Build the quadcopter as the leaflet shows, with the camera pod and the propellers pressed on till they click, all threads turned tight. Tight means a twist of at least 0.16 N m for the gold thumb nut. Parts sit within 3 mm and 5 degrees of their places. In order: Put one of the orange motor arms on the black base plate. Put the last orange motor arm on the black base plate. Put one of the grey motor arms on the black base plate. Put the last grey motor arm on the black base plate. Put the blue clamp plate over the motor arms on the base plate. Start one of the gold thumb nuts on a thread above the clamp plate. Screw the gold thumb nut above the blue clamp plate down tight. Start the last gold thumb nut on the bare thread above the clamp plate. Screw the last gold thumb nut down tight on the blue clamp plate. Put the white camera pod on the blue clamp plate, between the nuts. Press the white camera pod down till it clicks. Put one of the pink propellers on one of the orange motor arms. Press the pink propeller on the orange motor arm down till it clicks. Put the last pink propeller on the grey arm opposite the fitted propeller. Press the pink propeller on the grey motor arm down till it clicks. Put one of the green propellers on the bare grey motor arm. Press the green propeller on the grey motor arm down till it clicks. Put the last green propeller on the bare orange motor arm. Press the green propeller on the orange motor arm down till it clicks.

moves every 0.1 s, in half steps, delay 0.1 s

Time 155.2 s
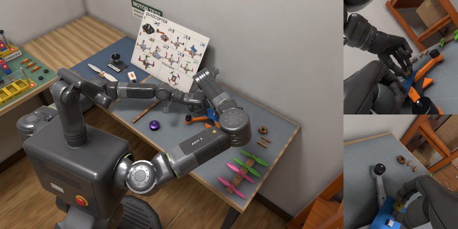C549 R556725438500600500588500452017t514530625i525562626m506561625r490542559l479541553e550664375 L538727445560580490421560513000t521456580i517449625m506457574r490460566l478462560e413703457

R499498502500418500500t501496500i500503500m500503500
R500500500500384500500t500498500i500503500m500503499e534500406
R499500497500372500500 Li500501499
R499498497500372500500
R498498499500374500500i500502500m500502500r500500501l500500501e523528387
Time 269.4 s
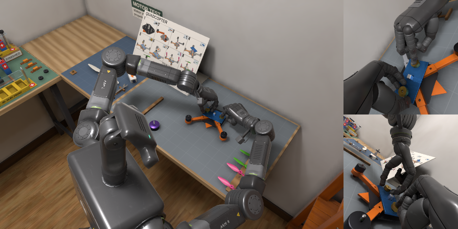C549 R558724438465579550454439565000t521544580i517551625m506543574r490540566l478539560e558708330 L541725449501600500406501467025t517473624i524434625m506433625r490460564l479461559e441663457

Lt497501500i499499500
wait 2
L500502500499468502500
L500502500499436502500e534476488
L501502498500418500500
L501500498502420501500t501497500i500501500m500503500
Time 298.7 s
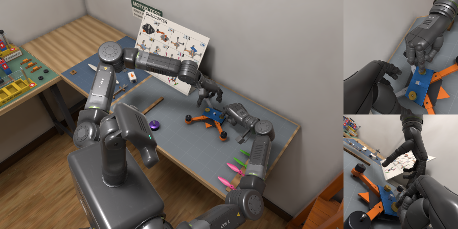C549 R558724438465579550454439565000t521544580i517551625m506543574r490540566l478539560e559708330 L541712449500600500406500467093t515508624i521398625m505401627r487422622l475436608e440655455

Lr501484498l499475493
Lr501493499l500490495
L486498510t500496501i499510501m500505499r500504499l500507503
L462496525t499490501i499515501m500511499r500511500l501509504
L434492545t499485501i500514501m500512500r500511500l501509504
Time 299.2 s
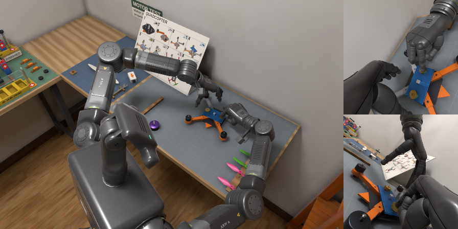C549 R558724438465579550454439565000t521544580i517551625m506543574r490540566l478539560e559708330 L538712451500600500406500467089t515507624i521404625m504400625r488402622l472405607e437656456

L410488560500498500500t500488500i500512500m500513500r500511500l500508502
L396486570t500490500i500511500m500512500r500511500l500508501e394528502
L392486571499498502500t500490500i500504500m500512500r500511500l500506501
L391486573t500496500i500504500m500505500r500505500l500504500
L393488574t500497500m500504500r500503500l500502500
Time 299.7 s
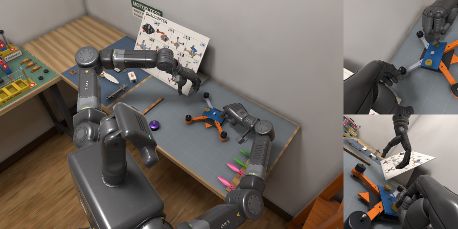C549 R558724438465579550454439565000t521544580i517551625m506543574r490540566l478539560e559708330 L513708468500600500406500466057t515489625i521417626m504418625r488418622l472416609e412665456

L392490576500498500500t500501500i500501500m500501500
L391494573t500490500i500504500m500503500
L391498573499498502500t500499500i500501500m500501500
L392504576499498502500t500494500i500503500m500502500
L392508576t500502500i500499500m500499500
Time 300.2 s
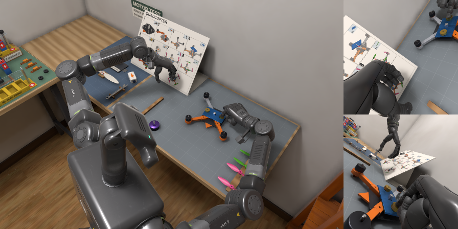C549 R558724438466579550454439565000t521544580i517551625m506543574r490540566l478539560e559708330 L485708486500600500407500464049t515485625i521421626m504421625r488419622l472417609e392677451

L393512574
L391516573501498503500
L393516574i500499500
L395518572500498500500e480524483
L400520570500498500500e487520487
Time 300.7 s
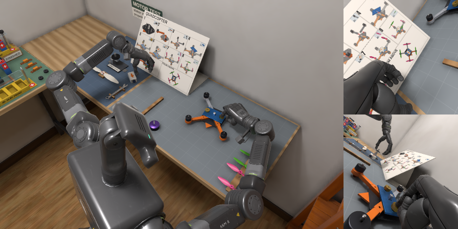C549 R558724438466579550454439565000t521544580i517551625m506543574r490540566l478539560e559708330 L460711503500600500407500463051t515486625i521420626m504420625r488419622l472417609e384684446

L418526557e492518491
L445532538
L472530520
L491516508
Ri500499499 L499504502
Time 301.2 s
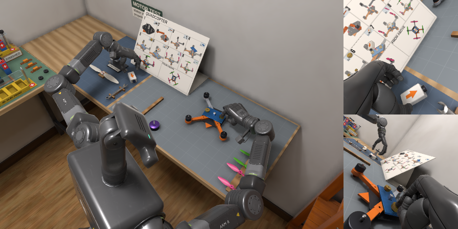C549 R558724438466579550454439565000t521544580i517551625m506543574r490540566l478539560e559709330 L445718514501600500407500463051t515486625i521420626m504420625r488419622l472417609e382688444

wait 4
L504500499
hold
hold
hold
L503514499
L503528499
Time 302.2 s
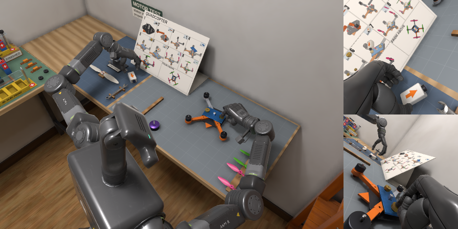C549 R558724438466579550454439565000t521544580i517551625m506543574r490540566l478539560e559709330 L445718514500600500407500463051t515486625i521420626m504420625r488419622l472417609e382688444

L503542499
L503544499500498500500
L503540499
L503532499
L502518501
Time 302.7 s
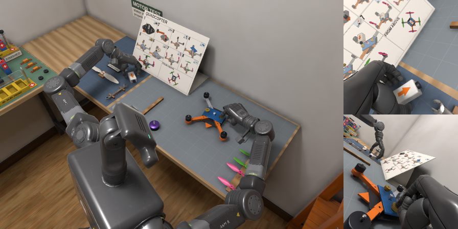C549 R558724438466579550454439565000t521544580i517551625m506543574r490540566l478539560e559709330 L445728514500600500408500462051t515486625i521420626m504420625r488419622l472417609e380689443

hold
hold
Lt500497500i500503500m500503500r500503500l500503500
Lt500491500i500509500m500508500r500508500l500508500
Lt500488500i500512500m500512500r500512500l500512500
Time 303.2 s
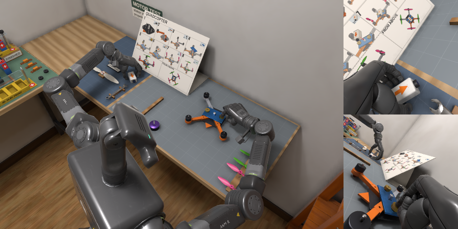C549 R558724438466579550454439565000t521544580i517551625m506543574r490540566l478539560e559709330 L445730514500600500408500462048t515485625i521422626m504421625r488421622l472419609e380689443

Lt501487498i500506499m500503500r500506500l500506500
Lt500499500i500502500m500501500l500501500
Lt500497499i500503499m500501499r500504500l500503500
Lt501483496i500512498m500507499r500507500l500506500
Lt503467488i500519495m500510497
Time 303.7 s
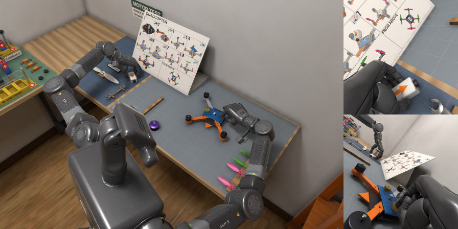C549 R558724438466579550454439565000t521544580i517551625m506543574r490540566l478539560e559709330 L445730514500600500408500462031t515476624i521430625m504429625r488430622l472429609e380689443

Lt504463484i499521493m501510497r500507498
Lt502468487i499518494m501508497
Lt501472490i499517495m500508498l500502500
Lt499477492i500515496m500507498r500505499
L503498499t498481495i500513497m500505499r500504499
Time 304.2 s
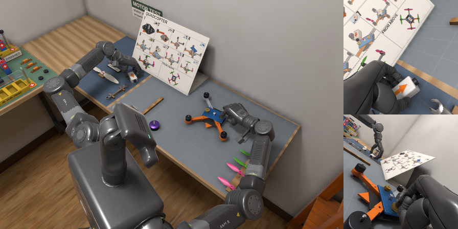C549 R558724438466579550454439565000t521544580i517551625m506543574r490540566l478539560e559709330 L445730514500600500408500462028t517474624i520430625m504431625r487433622l472434609e380689443

L503492499t498486497i500510498m501504499r500503499
L503486499t497490498i500508499m501503500
L502482501t498492498i500505499m500501500r501502499
L502478501t498493498i500504499r501501500
Ri501499499 L502468501t498495499i500503499
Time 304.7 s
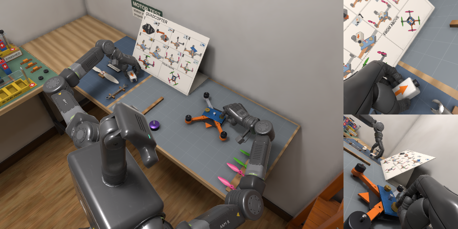C549 R558724438466579550454439565000t521544580i517551625m506543574r490540566l478539560e559709330 L445727514500600500408500462030t515476624i521431625m504431625r488432622l472435609e381689443

L503460499t498494499m500501500
L503460499t500489498i500505499m500502499r500502499
Ri500499499 L502466501t500485497i500506499r500503499
Ri500499499 L502478501
Ri500499499 Li500507498m500503499r500502499
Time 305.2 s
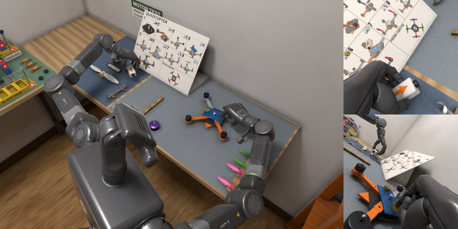C549 R558724438466579550454439565000t521544580i517551625m506543574r490540566l478539560e559709330 L445719514500600500408500462030t514476624i521431625m504431625r488432622l472435609e381688444

Lt500488497
Lt500489498i500507499
hold
R498524499 Lt500488497r500502500
R498514499i500499499 Lt500489498i500506499r500501500
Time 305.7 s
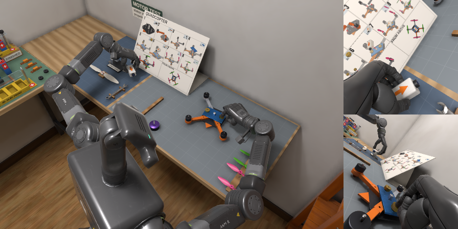C549 R558724438466579550454439565000t521544580i517551625m506543574r490540566l478539560e559709330 L445718514500600500408500462030t514476625i521431626m504431625r488431622l472435609e382687444

R498506499 Lt500492498i500505499m500502500
R498496499 Lt500493499i500504499
R498486499 Lt500495499m500501500
R499474497i500501500 Lt500495499i500503499
R504460489495498496500i500503500 Lt500495499
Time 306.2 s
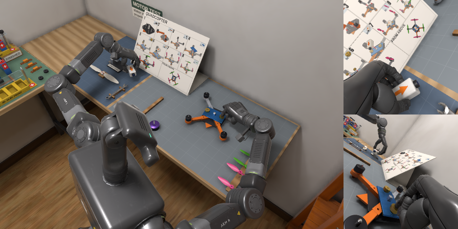C549 R557721439466581548454441566000t521544580i517547624m506543574r490540566l478539560e559707330 L445719514500600500408500462031t514477625i521431626m504431625r487431622l472435609e381687444

R511450479488500492500i500501500
R524448461476500483500 Lt501491498i500504499m501502499
R539456441463500473500 Lt501489498i500505499
R545464435458500469500i500501500e523412487 Lt501489498m500503499
R538474443462500475500e511426493 Lt501487497i500507498r500502499
